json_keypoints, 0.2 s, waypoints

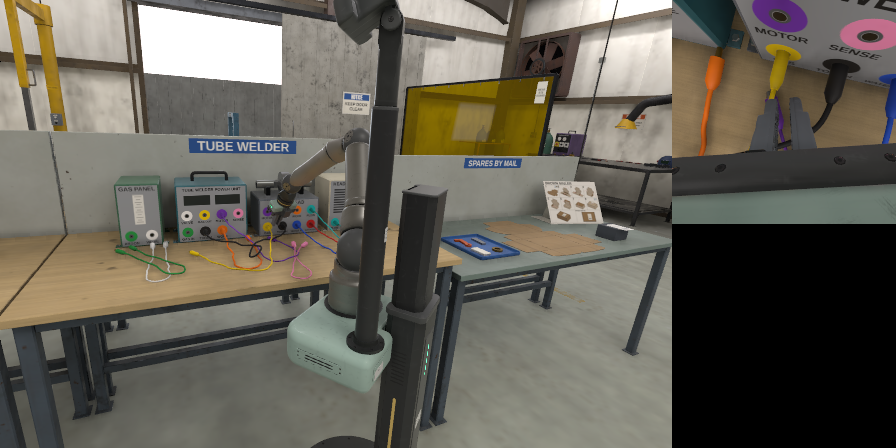R 595 -345 84, 50 -18 -85, -32 -95 1, 11. Base. Camera -348 832 530, 46 -84 -28, -87 -49 5
{"arm": {"points": [535.2, -323.2, 185.5, 600.1, -330.1, 83.7, 590.4, -359.1, 84.0]}, "base": [0.0, 0.0, 0.000]}

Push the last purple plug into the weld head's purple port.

{"arm": {"points": [517.1, -333.9, 185.2, 579.1, -333.5, 82.0, 576.0, -353.3, 82.0]}, "base": [-0.2, 0.1, 0.000]}
